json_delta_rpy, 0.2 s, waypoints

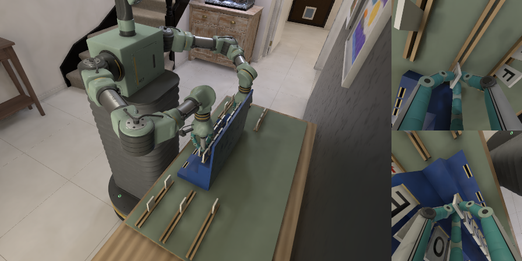R 451 -112 137, 9 -2 -100, -51 86 -6, 4, tips 0 -9 146, 12 7 148, -7 2 146. L 494 274 66, 6 0 -100, 50 86 3, 12, tips 0 14 147, 12 -7 147, -13 -7 146. Base. Camera 704 -700 804, -33 67 -67, 88 48 4

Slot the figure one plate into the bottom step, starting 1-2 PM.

{"right": {"position": {"x": -0.3, "y": 0.6, "z": 0.3}, "rotation": {"roll": 0.0, "pitch": -0.1, "yaw": 0.0}, "grip": 0.13, "thumb": {"thumb_x": 0.0, "thumb_y": -9.5, "thumb_z": -0.1}, "index": {"index_x": 6.4, "index_y": 3.8, "index_z": -0.8}, "middle": {"middle_x": -9.4, "middle_y": 5.8, "middle_z": 0.0}}, "left": {"position": {"x": 0.0, "y": -0.6, "z": 0.2}, "rotation": {"roll": -0.5, "pitch": 0.0, "yaw": 0.0}, "grip": 0.05, "thumb": {"thumb_x": 0.0, "thumb_y": -0.8, "thumb_z": -0.8}, "index": {"index_x": -1.2, "index_y": 0.9, "index_z": -0.5}, "middle": {"middle_x": 6.4, "middle_y": 2.8, "middle_z": 0.3}}, "base": {"forward": -0.3, "left": 0.2, "turn_left": 0.0}}
